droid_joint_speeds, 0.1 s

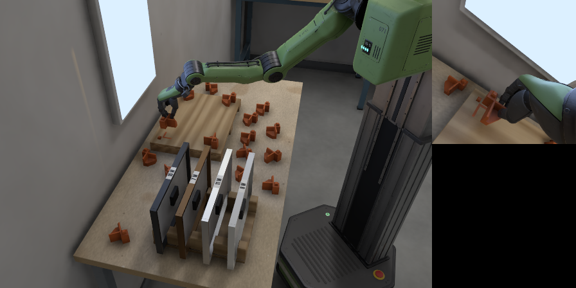R joints 30 24 66 -67 33, 616 -427 119, -2 -2 -100, 76 -65 0, 2, tips 15 39 124, 24 56 125, 6 56 125, -10 44 55. Torso joints 792. Base. Camera 931 743 972, -31 -71 -64, -92 40 0

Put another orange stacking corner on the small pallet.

[0.31, -0.08, -0.45, 0.19, -0.22, 1.00, 0.000, 0.000, 0.000, 0.000, 0.000, 0.000, 0.000, 0.000, 0.000, 0.000, 0.000, 0.000, 0.000, 0.000, 0.000, 0.00]
